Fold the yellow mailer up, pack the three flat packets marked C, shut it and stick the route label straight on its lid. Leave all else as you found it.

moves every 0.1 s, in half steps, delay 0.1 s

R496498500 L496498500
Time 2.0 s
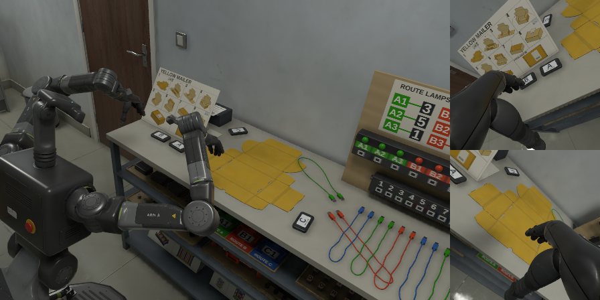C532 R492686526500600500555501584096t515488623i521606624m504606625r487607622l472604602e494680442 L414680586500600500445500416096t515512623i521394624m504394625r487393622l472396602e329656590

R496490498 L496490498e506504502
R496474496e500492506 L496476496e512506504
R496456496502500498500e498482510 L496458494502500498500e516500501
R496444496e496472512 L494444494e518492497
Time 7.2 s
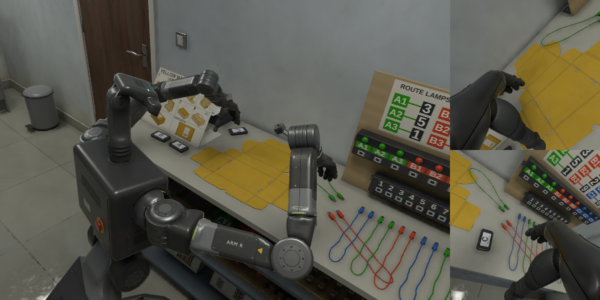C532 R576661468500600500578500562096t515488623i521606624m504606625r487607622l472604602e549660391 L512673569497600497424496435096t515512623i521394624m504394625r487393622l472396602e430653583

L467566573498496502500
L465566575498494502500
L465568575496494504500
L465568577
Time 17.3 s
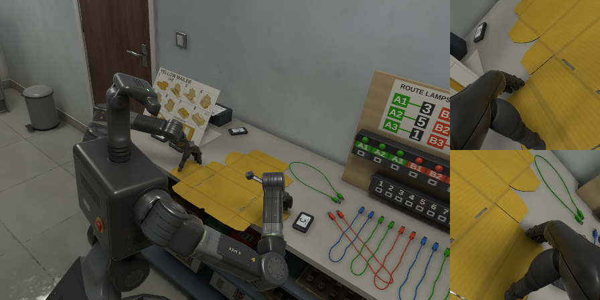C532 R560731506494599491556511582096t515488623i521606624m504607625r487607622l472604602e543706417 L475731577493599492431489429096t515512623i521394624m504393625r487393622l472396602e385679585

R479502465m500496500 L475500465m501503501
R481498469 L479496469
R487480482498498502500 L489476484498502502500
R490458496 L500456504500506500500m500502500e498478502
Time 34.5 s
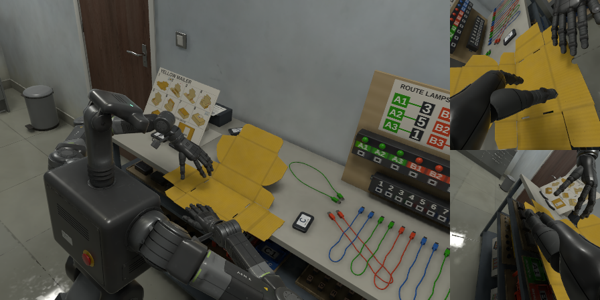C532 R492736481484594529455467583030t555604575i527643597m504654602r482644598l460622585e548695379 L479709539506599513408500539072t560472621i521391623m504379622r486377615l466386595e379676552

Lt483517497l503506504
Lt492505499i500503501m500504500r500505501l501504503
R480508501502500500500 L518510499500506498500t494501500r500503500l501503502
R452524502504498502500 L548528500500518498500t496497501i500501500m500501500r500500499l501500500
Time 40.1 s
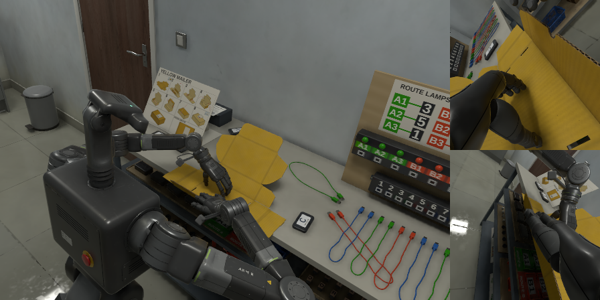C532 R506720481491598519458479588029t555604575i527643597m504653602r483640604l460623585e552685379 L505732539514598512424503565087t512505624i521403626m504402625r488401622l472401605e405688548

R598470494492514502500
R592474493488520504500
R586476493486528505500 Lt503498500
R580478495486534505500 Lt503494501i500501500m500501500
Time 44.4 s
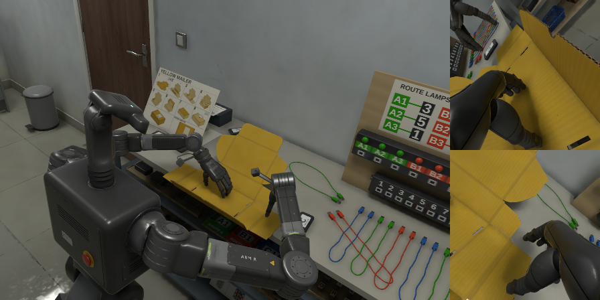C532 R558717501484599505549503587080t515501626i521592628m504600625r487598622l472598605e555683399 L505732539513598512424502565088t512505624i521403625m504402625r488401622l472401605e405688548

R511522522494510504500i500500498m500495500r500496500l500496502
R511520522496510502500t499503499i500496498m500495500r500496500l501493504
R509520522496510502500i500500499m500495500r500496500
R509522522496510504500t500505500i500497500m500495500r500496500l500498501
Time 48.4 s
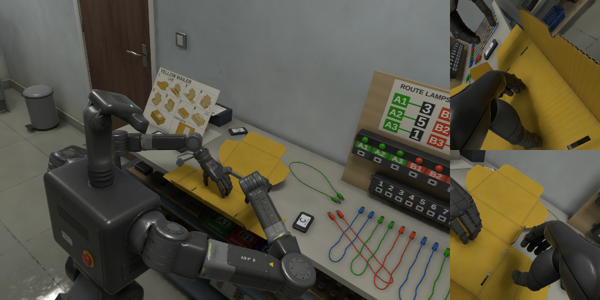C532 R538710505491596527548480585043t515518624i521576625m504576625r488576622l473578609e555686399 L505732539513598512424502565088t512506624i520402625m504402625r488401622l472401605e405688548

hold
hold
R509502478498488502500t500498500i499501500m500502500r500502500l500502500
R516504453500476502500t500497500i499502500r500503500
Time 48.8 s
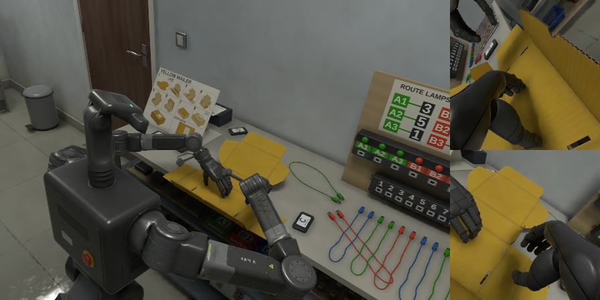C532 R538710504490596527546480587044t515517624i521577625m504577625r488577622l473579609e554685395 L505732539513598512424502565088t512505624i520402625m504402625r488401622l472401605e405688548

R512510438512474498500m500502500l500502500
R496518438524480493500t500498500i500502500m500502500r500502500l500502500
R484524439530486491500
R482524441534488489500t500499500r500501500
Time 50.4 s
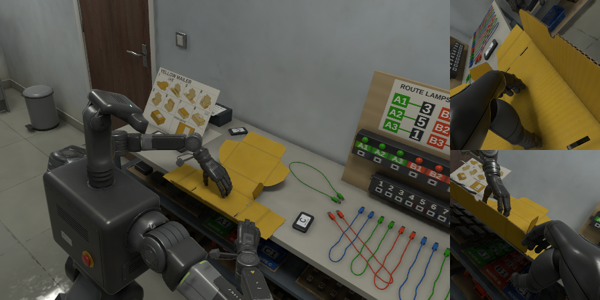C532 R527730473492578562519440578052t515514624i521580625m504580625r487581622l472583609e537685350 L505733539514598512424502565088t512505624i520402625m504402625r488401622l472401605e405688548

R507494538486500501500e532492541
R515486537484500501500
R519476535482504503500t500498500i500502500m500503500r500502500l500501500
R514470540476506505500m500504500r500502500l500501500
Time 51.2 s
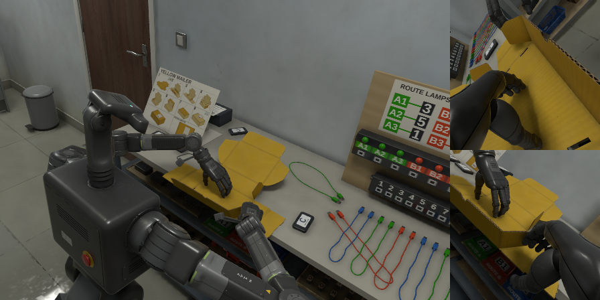C532 R529723489490593534525469592060t515510624i521583625m504586625r487584622l472587609e550685375 L505733540514598512424503565090t512507623i520402625m504402625r488401622l472401605e405688548

R461480539464504507500t500498500m500499500r500502500l501501500
R451486532468506507500t500495500i501508500m500502500r500505500l501503499
R443492524472506507500t500498500i501505500m500501500r500501500l500501500
R440504512482508505500t500495500i501509500m500505500r500505500l500505498
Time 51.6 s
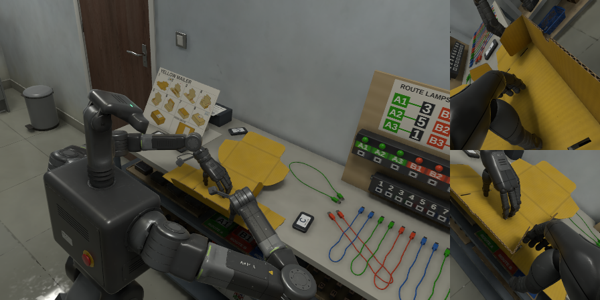C532 R521721494486598515529490595067t515506624i521589625m504588625r487589622l473590609e554687391 L505733540514598512424503565090t512507623i520402625m504402625r488401622l472401605e405689548

R440512502490506502500t500498500i501505500m500502500r500502500l500502499
R446520492496504502500t500496500i501506500m500504500r500505500l500504498
R454522488t500497500m500503500r500503500 Lt503495501i501503500m500502500r500502500l500502501
R472516489 L496498504496496498500t503489502i501506501m500504500
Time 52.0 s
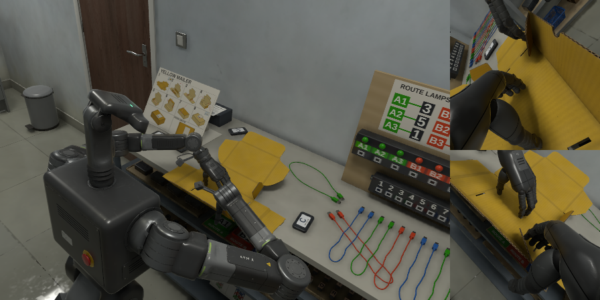C532 R510724494484598509533497594077t515502625i521597625m504592625r487593622l473590609e553691401 L505733540514598512424503565090t512507623i520402625m504402625r488401622l472401605e405688548

R488506496 L496476510496490500500t504481502i500511501m500507500r500503500l500503501
R506476510i500498500 L487468517494482500500t504471502i500515501m500509500
R519444519i500497500 L473470521492474500500t502478500i500512500m500507500r500503500l500501501
R523422519500496498500i500497500e513454522 L459484524488468500500t500511499i500493499m500497500l501502501
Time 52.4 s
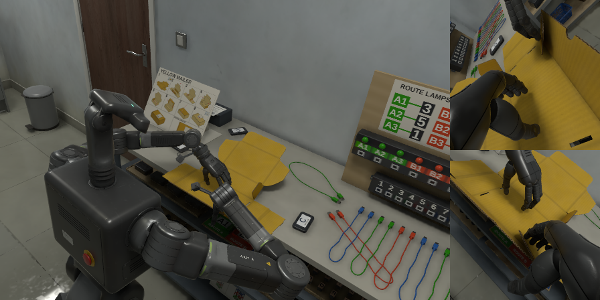C532 R509721495484598509533497594079t515500624i521596625m504593625r487594622l473591608e553690404 L502728543511599510417504556051t516481626i521417626m504412625r488405622l472404607e401687550

R518420511500492496500i500497500 L455488526488464500500t499510499i500499499m500504500r500511500l500506502
R517440513502482494500 L455490526488464502500t500513499i500495499m500499500r500504500l500503501
R513468524504470492500 L457490528490464504500t500506499i500497500m500498500r499500500
R511490532504464490500 L457492526488466504500m500496500r500496500l501500500
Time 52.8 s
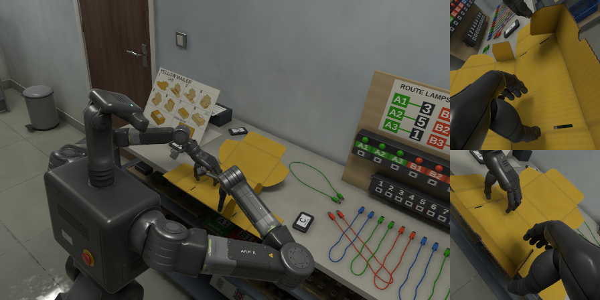C532 R513709498486599508524495597078t515500624i521593625m504593625r487594622l473591608e555684406 L494727547509599505407507536066t515493625i521412625m504412625r488411622l472409608e393686551

R511496534504462488500 L457492528488464502500t500502500i500499500m500499500r500499500l501502501
R511498532504462488500 L457492528490464502500
R511496532504462490500 L459492528490466502500t500499500m500502500r500501500l499500500e456484500
R511496530504462490500 L461492527490466502500t500496500i500501500m500501500r500502500l500499500
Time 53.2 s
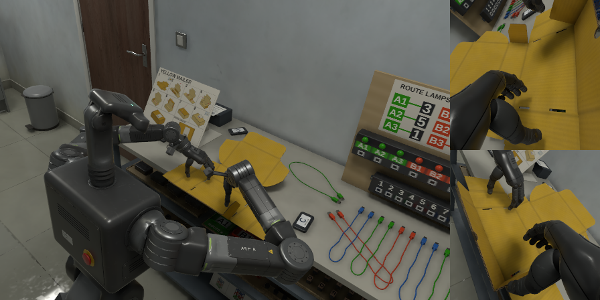C532 R516708506492599507493492599078t515500624i521593625m504593625r487594622l473591608e555682410 L485725554506600498400506508071t515497624i521410625m504410625r488409622l473410609e381684551

R511496532504462488500 L463492527490464502500t500499500m500501500r500501500l500499500
R511498532504462488500 L469494529490464502500t500497500i500502500m500501500r500502500
R513496532506462488500 L471494531490464502500t500491500i500506500m500503500r500502500l500502501
R513496530506462490500 L473494531492464500500t500499500i500501500m500501500
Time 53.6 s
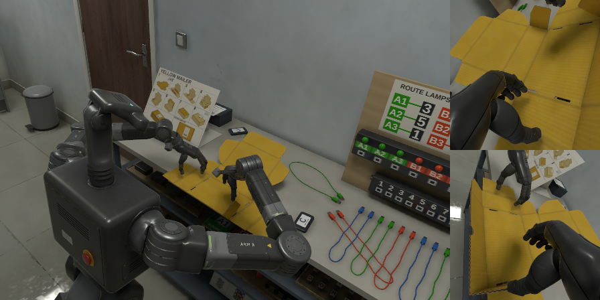C532 R519708513499600508466492594078t515500624i521593625m504593625r487594622l473591608e554682416 L478724560506600492402504481064t515492624i521413625m504412625r488411622l473410609e374682550

R511496530504462490500 L473494529492464500500t500501500i500501500m500502500r500502500
R511496530504462488500 L471494531492464500500i500499500r500501500
R511496530504462488500 L473494531492466500500t500501500i500501500r500501500
R513496530504462488500 L473494531492464500500t500497500i500502500r500501500l500501500
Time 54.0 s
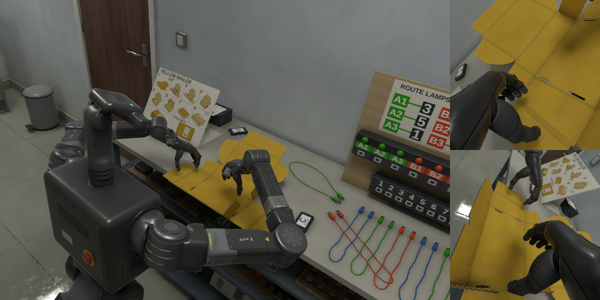C532 R521708519503599511442493581078t515500624i521593625m504593625r487594622l473591608e552681423 L473723566508599488410503457064t515492625i521414625m504413625r488413622l472411609e369681549

R511498532504462488500 L475494529492464502500t500499500i500501500m500501500l500499500
R507510530504466490500 L481496521494476502500l500501500
R501528526504474492500 L490496508498490500500t500501500
R493556522502484494500 Ll500501500
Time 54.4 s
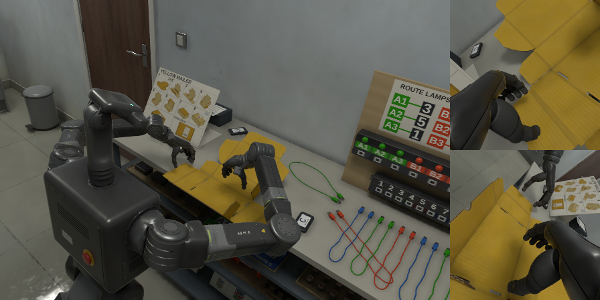C532 R523710526507599514424496565078t515500624i521593625m504593625r487594622l473591608e549682431 L469723571510598486419500442062t515491625i521415625m504414625r488414622l473412609e367680549

R485580519502492498500e487532515
R484586513
R490576504
R496568500
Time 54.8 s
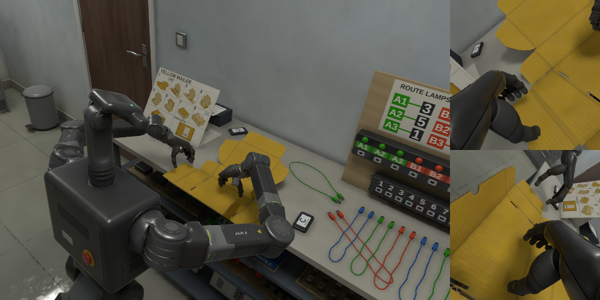C532 R520726529507599515422496562078t515500624i521593625m504593625r487594622l473591608e546689433 L469723571510598486418500442062t515491625i521415625m504414625r488414622l472412609e367681549

R498562498
R498540498
R502524496
hold
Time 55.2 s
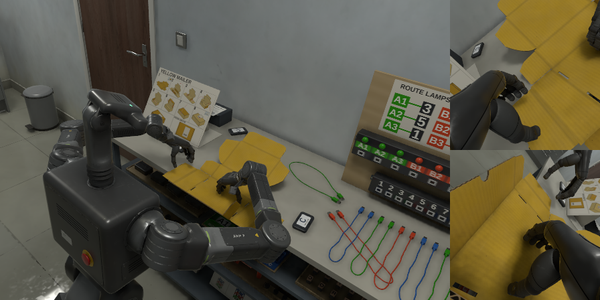C532 R519732530509598516422497562081t513497624i521593625m504593625r487594622l473591608e545692433 L468722571510598486418500442062t515491625i521415625m504414625r488414622l472412609e367680549

R508520496500500502500t502504501
Rt503505501i499500500
R506520496
Rt503505501i499499501
hold
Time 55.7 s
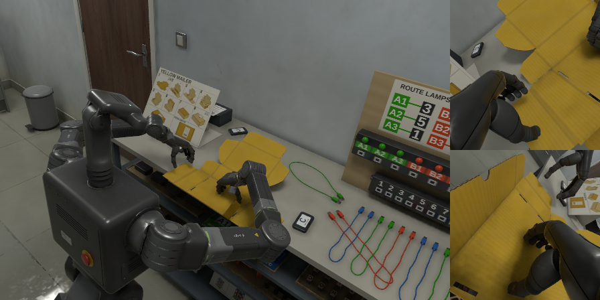C532 R519732530510598515422498562080t514498624i521594625m504593625r487594622l473591608e545692434 L469723571510598486418500442062t515491625i521415625m504414625r488414622l472412609e367681549

Rt504505501 L504498500
Rt504506501i500498500
L504500500
hold
L504500500
Rt504507501
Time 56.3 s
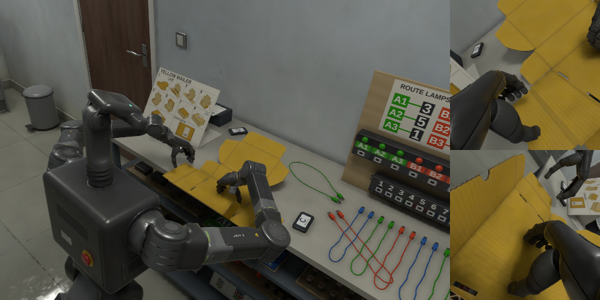C532 R519732530510598515422498562080t514499624i521594625m504593625r487594622l473591608e545692434 L469723571510598486418500442062t515491625i521415625m504414625r488414622l472412609e367681549

Rt505507501i499497500 L508500506498496504500t500501500i500499500
L523506523492486510500
Rt505508501 L539512539487476515500t500501500m500499500r500499500l500499500e571496515
L548516544485472517500
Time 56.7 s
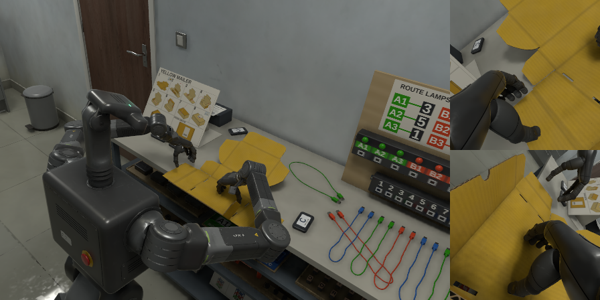C532 R520732530510598515422498562080t514499624i521594625m504593625r487594622l473592608e545691434 L473724575506598481424492435063t515492625i521414625m504414625r488414622l472412609e375681551

Ri500497501 L552516548487476515500m500501500r499500500
Rt505508501 L562522550492484510500m500501500r500501500l500501500
L568524539496490506500t500499500i500501500l500502500
L567518515t500493500i500504500m500501500r500501500
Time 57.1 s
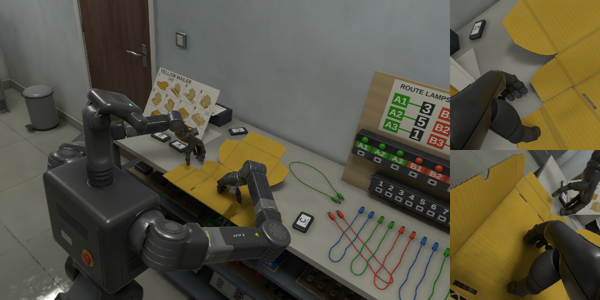C532 R520732530510598515422498562079t515499624i521593626m504593625r487594622l473592608e545691434 L484729584501597474434481427063t515492625i521414625m504414625r487414622l472412609e394681552

Rt505509501 L556506488t501500500i500501500r500502500l500501500
Rt504509501 L529492465t500493500i500504500m500503500
Ri501498500 L502478454t500501500i500501500m500501500l500501500
L486468448502500500500t500497500i500502500m500501500r500502500l500502500e466486507
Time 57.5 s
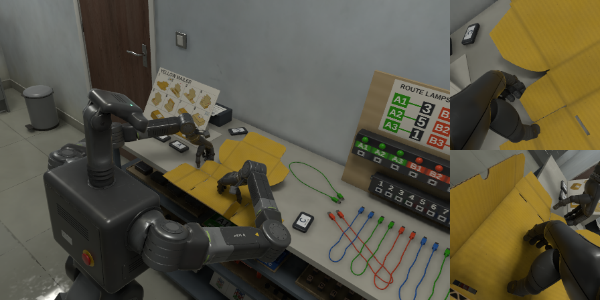C532 R520732530510598515422498562079t515500624i521593626m504593625r487594622l473592608e545691434 L491728579501597475434482427055t515487625i521418625m504416625r487415622l472414609e399682551

L486460446502500498500t500491499i500505500m500503500r500507500l500507500
Rt504509501 L496460442504500498500t501482497i500511499m500505499
L512464442506500496500t501478496i500513499m500506499
Rt504510501 L524476447508498494500t500506501i501501500m500503500r500501500l500499500
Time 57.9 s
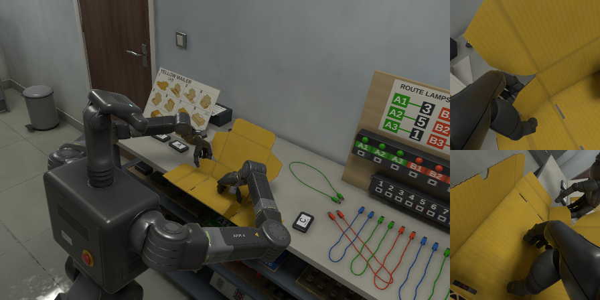C532 R520732530510598515422498562079t515499624i521593625m504593625r487594622l473592608e545691434 L490721568503597478435485426033t516471622i520425625m504421625r487422622l472420609e394679552

L536488451508496494500t499511502m500503500r500502500l500502500
L550498458504494496500i501498501m500502501l500502500
L563508464498494500500t498502500i501502500m500503500r500503500l500503500
L565522476494494504500t500492499i501504500m500501500
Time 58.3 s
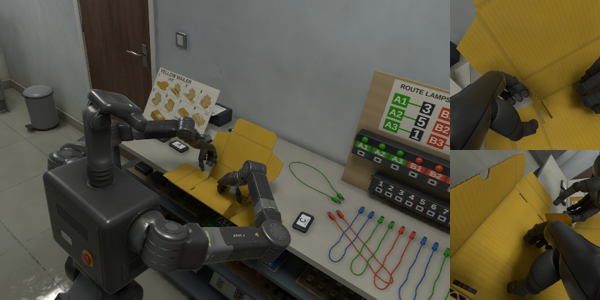C532 R520732530510598515422498563079t515499624i521593625m504593625r487594622l473592608e545691434 L497719561507598481437490423042t515481624i520424626m504424625r487424622l472422609e398679552

L558532488492492506500t501482497i500508499m500503499
L546538494492492506500t500501500i501500500m500501500
Rt503510501 L532532499494492504500i500497500e540504486
L516518499
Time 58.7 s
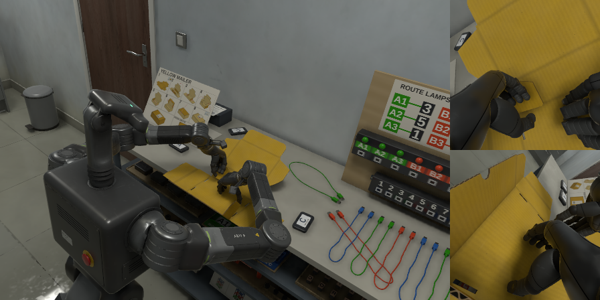C532 R520732530510598515422498563078t515500624i521593625m504593625r487594622l473592608e545691434 L508726558504597476442483420031t515474623i521429625m504427625r488425622l472423609e411682549

L500494494498498500500
L479470479496500502500
L467442471494500504500
L463420479490502508500
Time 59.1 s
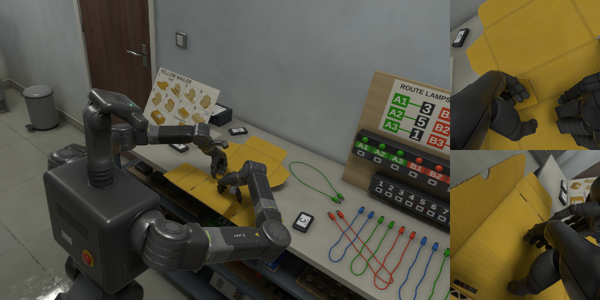C532 R520732530510598515422498563078t515500624i521593625m504593625r487594622l473592608e545691434 L505722555503596474443480420039t515480624i521426625m504426625r487425622l472423609e411679549

L462418489490504508500i500499500m500499500r500499500
Rt503511501 L456442496500510498500
L448470500511514486500t500501500l500499500
L440490500519516477500
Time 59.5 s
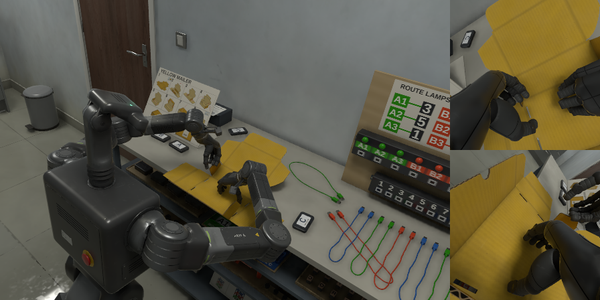C532 R520732529510598515422498563078t515500624i521593625m504593625r487594622l473593608e545691434 L498710553501596472440478423040t515480624i521425625m504425625r487425622l472423609e407675551

L438498500523516475500t500501500i500499500m500499500r500499500e394512508
L438500498523518473500
L440500498523518473500t500501500m500499500l500499500
L442500498523518473500
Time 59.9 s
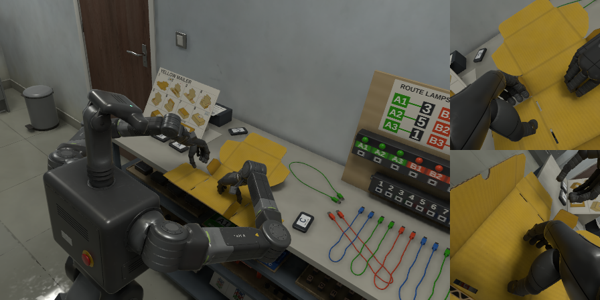C532 R520732529510598515422498563078t515500624i521593625m504593625r487594622l473593608e545691434 L485709554519598489428506430042t515481624i521424625m504424625r487424622l472422609e381678552

L450502498521514477500
L472502499512508488500
hold
hold
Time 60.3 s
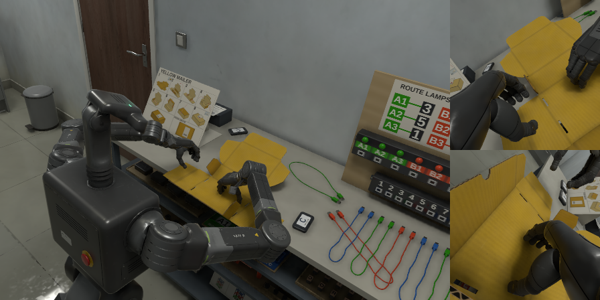C532 R520732529510598515422498563078t515500624i521593625m504593625r487594622l473593608e545691434 L478710554528596497425520437043t515482624i521424625m504424625r487424622l472421609e368680549

hold
L502498500500500500500
L492500502500504500500t500502500i500498500m500498500r500498500l500498500
L468502511498516500500
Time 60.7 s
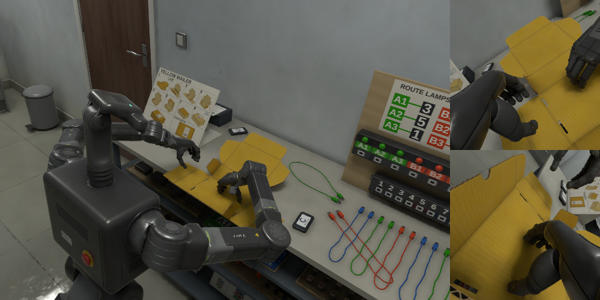C532 R520732529510598515422498563078t515500624i521593625m504593625r487594622l473593608e545691434 L478710554528596497425520437043t515482624i521424625m504424625r487423622l472421609e367680549

L450506512500524496500t500502500i500498500m500498500r500498500
L444514500507522484500
L447522484513514473500t500502500i500499500m500499500r500499500l500499500
Rt504511502 L451526476517510467500r500499500
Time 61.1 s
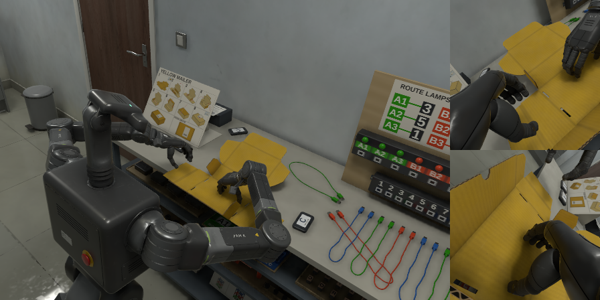C532 R520732529510598515422498563078t515500624i521593625m504593625r487594622l473593608e545691434 L468712554534594496419527448047t515484624i521422625m504422625r487421622l472420609e356678545

L455526476517508467500i500499500m500499500r500499500l500499500
L461524477513508471500r500499500
Rt503507501 L469520481511506476500
Rt501507501i500497501m500498500 L473518483511506480500t501501500i500499500m500499500r500499500l501499500
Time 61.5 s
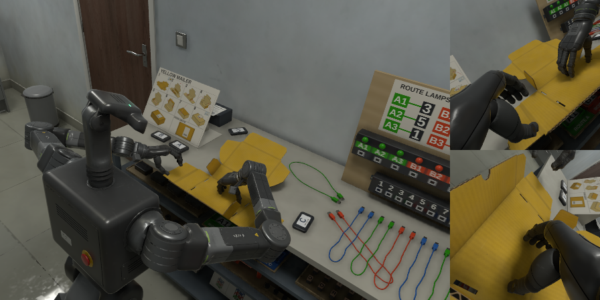C532 R520732529510598515422499563078t515500625i521593625m504593625r487594622l473593608e545691434 L460716550554584503425550457049t514485624i521421625m504421625r487420622l472419609e340677536

Rt501512501i500494501m500496500 L477516485509504482500
Rt501520500i500490500m500495500 L479514487507504486500l500499500
Rt502522500i500490500m500496500 L483514487505504486500e479516475
Rt502519500i500492500 L486514489506504488500e481520475
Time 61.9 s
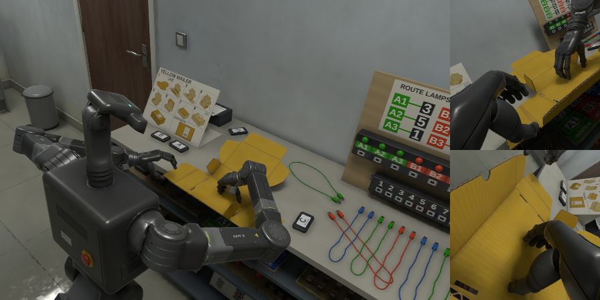C532 R520732529510598515422498563073t513501625i520589626m504589625r487594622l473594608e545692433 L455719547564577506430561463051t515486624i521421625m504420625r487420622l472417609e333678529

Rt502514500i500497501m500501500 L481522485506504490500e479530467
Rt502509500i501500500m500502500 L477530477506504492500e472548451
Rt502506500i501501500m500503500 L477536471504504492500e471580427
Rt502503500i501503500m500503500 L475540471502502494500
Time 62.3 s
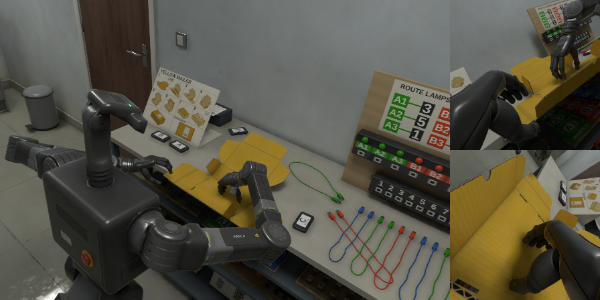C532 R520732529509598515422498563070t513503624i520587626m504590625r487594622l473594608e545692433 L451724542570571507434568468051t515486624i521420625m504420625r487420622l472417609e327689518

Rt502502500 L485552471
Rt502501500i501504500 L505552468t500501500i500499500m500499500r500499500l500499500
Ri501505500m500501500 L527530479500502502500
Rt502500501 L532504503498500506500
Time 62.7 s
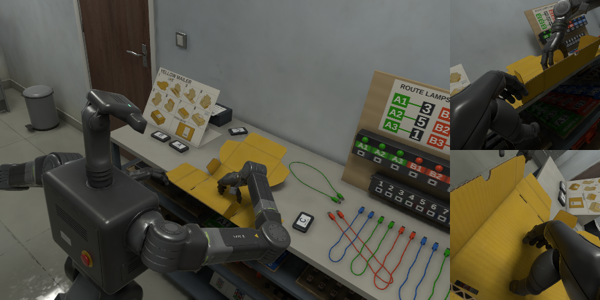C532 R520732529509598516422497563072t513502624i520587626m504592625r487594622l473594608e545692433 L449733536571570507436569468052t515486624i521420625m504420625r487419622l472417609e326703506

Ri501506500m500501500 L529500515496498512500t500502500i500498500m501498500r500498500l500499500
L525488523497496516500m500498500
L525478519495498518500r500499500
Rt502501500 L523472519493498520500
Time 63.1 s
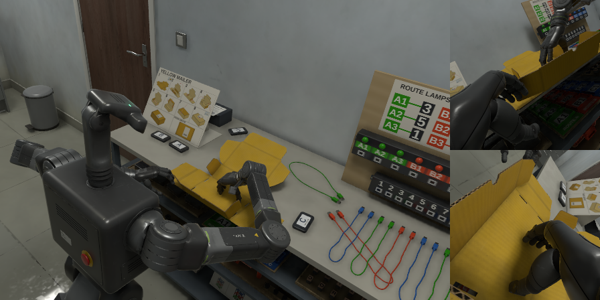C532 R519732530509598516422497562075t513501625i521590626m504593625r487594622l473594608e545692433 L455731539566575507431564466055t515488624i521418625m504419625r487417622l472416609e331689524

L527470517493496520500t500502500i500498500m500496500r500498500l501498500
Rt502502500 L530472509493496520500m500496501
L532474503491498522500m500496501r500499500l500499500
Rt502501500 L534476499489498526500t500502500i500499500m500496500r500499500l500499500
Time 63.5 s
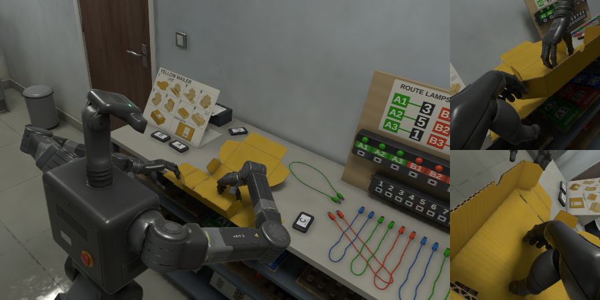C532 R519732529509598516422497562075t513501624i521590626m504593625r487594622l473594608e545692433 L460726541552585503423549460059t515490624i521416625m504416626r487416622l473414609e339680535

L540474494487500533500
L543476484485500535500t500503501i500496501m500498500r500497500l500498500
L543478476485498537500t500502500l500498500
L541484466485496535500t500504500i500493500m500498500r500496500l500497499
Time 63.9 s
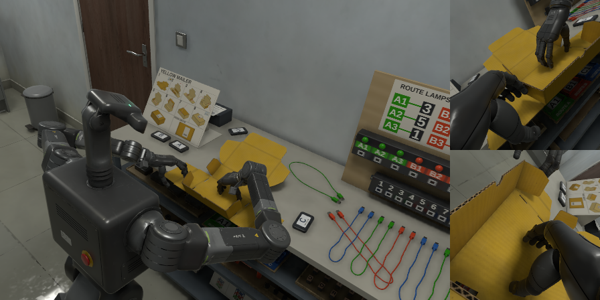C532 R520732529509598516422497562075t513501624i521590626m504593625r487594622l473594608e545692433 L466722539531595495414526456064t515493625i521414626m504413626r487413622l472411609e353679543

Rt502500501 L536490455487496531500i501494500r500497500l500497499
L530500447489494522500t500505500i501492499m500496500r500495500l500496499
L520512443492494512500t500503500i501493499
L510522444496494506500t500504500i501494499m500496500r500496500l500496499
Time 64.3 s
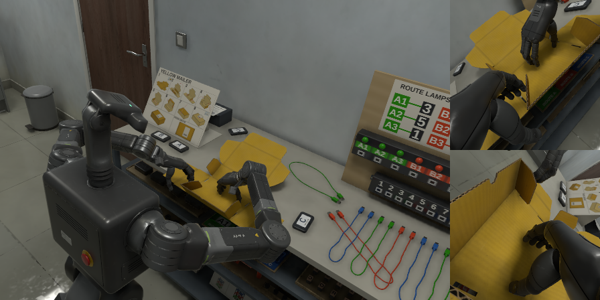C532 R519732530509598516422497562076t513501624i521591626m504593625r487594622l473594608e545692433 L471721530517598489413509452074t515497624i521407625m504410626r487409622l472408608e365680548

L502528450
L499524464
L499514482500500498500i500501501
L506492500i500502501
